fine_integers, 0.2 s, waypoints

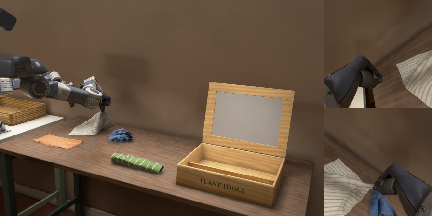R 715 -105 973, 8 0 -100, 100 0 8, 0, tips 15 40 125, 17 51 125, 6 45 63, -10 43 56, -22 41 51. L 715 149 973, 8 0 -100, -100 0 -8, 0, tips 14 -39 125, 17 -50 125, 6 -43 72, -10 -40 65, -22 -39 58. Base. Camera -971 -1387 1538, 86 44 -25, 46 -89 2
71545,-10524,97308,21782,21848,797,0,1455,3952,12550,1669,5059,12533,629,4483,6298,-983,4254,5610,-2192,4144,5103,71468,14854,97278,-21883,21781,-839,0,1376,-3900,12486,1709,-4982,12507,647,-4343,7243,-971,-4017,6452,-2166,-3925,5821,0,0,0

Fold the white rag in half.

71931,-10532,98408,21758,21809,933,0,1682,6088,11728,2080,3088,11703,630,4460,6306,-999,4197,5639,-2122,4061,5176,71924,14873,98386,-21813,21789,-914,45,1475,-4194,12406,1714,-5166,12520,648,-4350,7402,-971,-4022,6534,-2059,-3925,5905,-3,0,-2
